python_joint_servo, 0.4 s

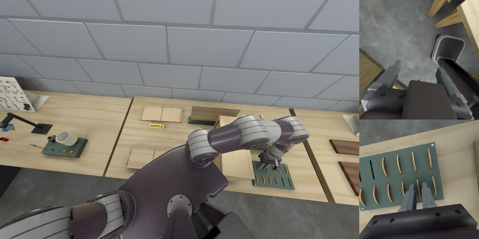R joints 117 60 29 63 -34 37 -48, -206 -544 819, -26 22 -94, 64 76 0, 18. L joints 81 9 34 119 0 18 -81, 102 462 987, 0 0 -100, 1 -100 0, 94. Torso joints 783. Base. Head -34 60. Camera -7 -39 1642, 41 -28 -87, -57 -82 0
right.servo_j([2.045, 1.046, 0.511, 1.100, -0.586, 0.646, -0.843])
right.gripper.move(0.018)
left.servo_j([1.416, 0.157, 0.592, 2.071, 0.006, 0.321, -1.415])
left.gripper.move(0.094)
torso.move(0.783)
base.move(0.000, 0.000, 0.000)
head.move(-0.601, 1.050)

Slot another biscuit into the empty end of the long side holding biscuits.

right.servo_j([2.045, 1.050, 0.510, 1.098, -0.585, 0.645, -0.845])
right.gripper.move(0.012)
